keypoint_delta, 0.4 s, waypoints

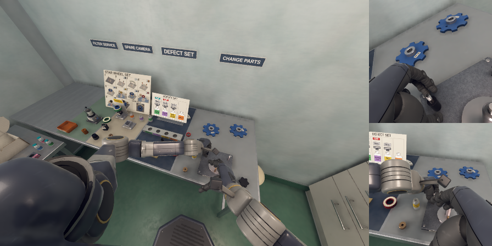R 86 490 180, -51 82 24, 43 0 90, 96, tips 15 -12 123, 21 106 124, 4 106 125, -13 107 122, -28 104 102. L 135 658 377, 26 96 -6, -38 4 -92, 32, tips 15 -23 124, 24 -71 126, 7 -71 126, -10 -41 66, -21 -39 60. Base. Camera 1576, 0 73 68, 100 0 0

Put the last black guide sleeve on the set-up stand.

R506500500500500500500500500i500500500r500500500 L467441496513503522499493534t500500500i500501500m500500500r500500499l500500500 B500500500
